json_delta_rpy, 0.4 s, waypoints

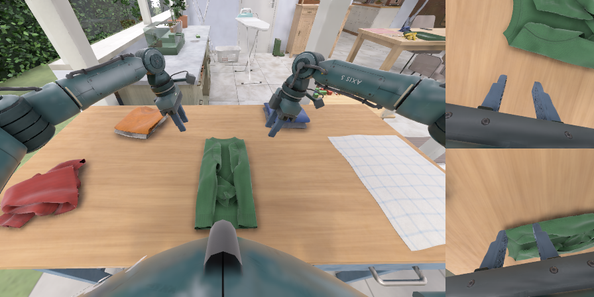R 556 -163 932, 0 26 -97, -100 -1 0, 42. L 584 140 933, 0 -26 -96, -100 0 0, 42. Base. Head 0 45. Camera 110 0 1277, 71 0 -70, 0 -100 0

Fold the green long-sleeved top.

{"right": {"position": {"x": 30.8, "y": 50.2, "z": -23.9}, "rotation": {"roll": 0.0, "pitch": 2.2, "yaw": 0.1}, "grip": 0.39}, "left": {"position": {"x": 11.9, "y": -46.6, "z": -22.7}, "rotation": {"roll": 0.0, "pitch": 2.1, "yaw": 0.0}}, "base": {"forward": 0.1, "left": 0.0, "turn_left": 0.0}, "head": {"pan": 0.0, "tilt": 0.1}}
